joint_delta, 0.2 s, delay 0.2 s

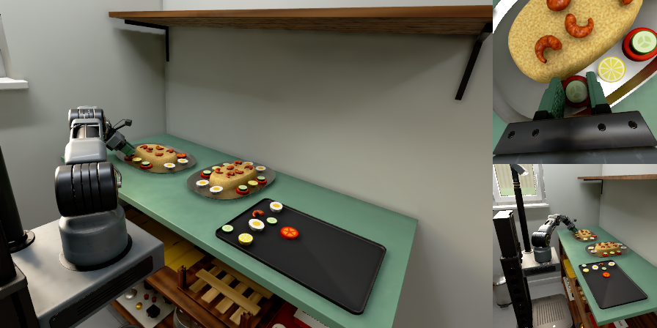R joints -62 71 38 -46 79 -74, 475 490 45, 60 -38 -71, -53 -85 0, 34. Torso joints 471. Base. Camera -196 -584 495, 78 51 -38, 57 -82 8

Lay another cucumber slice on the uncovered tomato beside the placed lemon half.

R500506500499495505511
